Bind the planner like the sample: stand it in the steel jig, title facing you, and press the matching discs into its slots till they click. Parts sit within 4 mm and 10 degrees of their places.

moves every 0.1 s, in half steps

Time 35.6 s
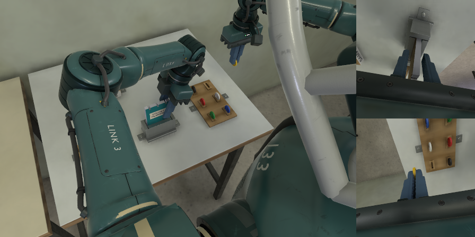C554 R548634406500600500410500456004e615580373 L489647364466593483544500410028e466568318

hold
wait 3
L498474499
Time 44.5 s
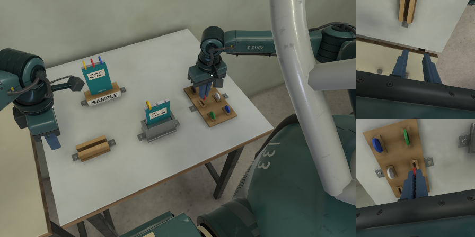C554 R523654388499600500410500456004e597590373 L427626325490599495545500410030e419558256

R457416471
R444424461
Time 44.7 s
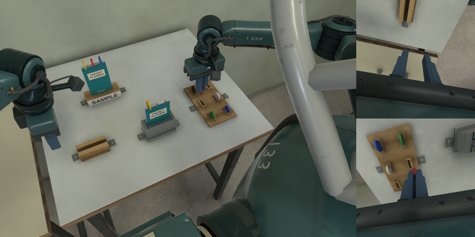C554 R519645386499600500410500456004e594586374 L427626325490599495545500410030e419558256

R438430456
R435434457
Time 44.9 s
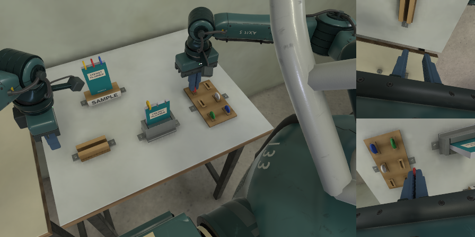C554 R512637381500600500410500456004e587583374 L427626325490599495545500410030e419558256

R433444456
R430460453498498499500
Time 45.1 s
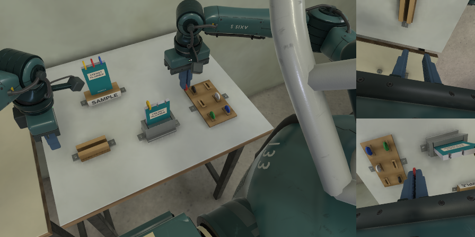C554 R505631376500600500410500456004e580580373 L427626325490599495545500410030e419558256

R427478451
R427492451500500500500
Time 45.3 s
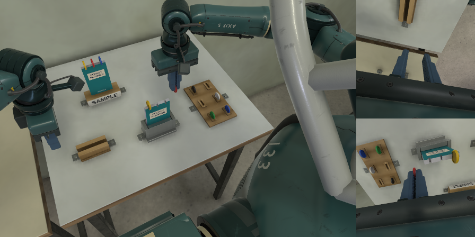C554 R497628371500600500411500455004e572578370 L427626325490599495545500410030e419558256

R439504458
R454508468
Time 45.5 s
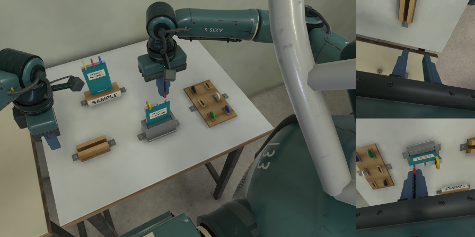C554 R490628366500600500410500456004e565578368 L427626325490599495545500410030e419558256

R475508484
hold
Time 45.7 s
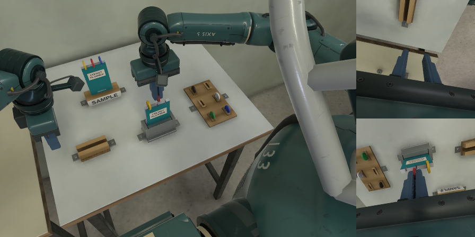C554 R487629364500600500410500456004e562578366 L427626325490599495545500410030e419558256

hold
hold
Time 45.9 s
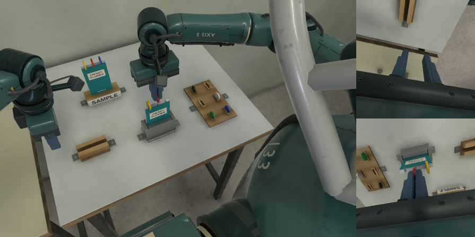C554 R487629364500600500410500456004e562578366 L427626325490599495545500410030e419558256

hold
R498506499
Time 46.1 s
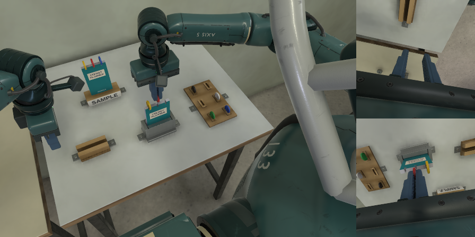C554 R487629364500600500410500456004e562578366 L427626325490599495545500410030e419558256

R497512500
R497518500
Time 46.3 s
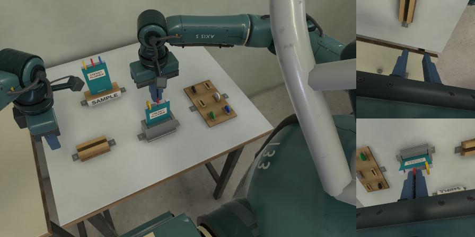C554 R487631364500600500410500456004e562579366 L427626325490599495545500410030e419558256

R500518500
R500518500
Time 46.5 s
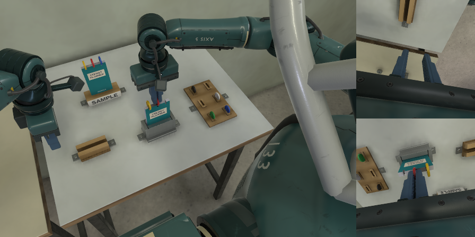C554 R487633364500600500410500456004e562580366 L427626325490599495545500410030e419558256

R500516500
R500516500
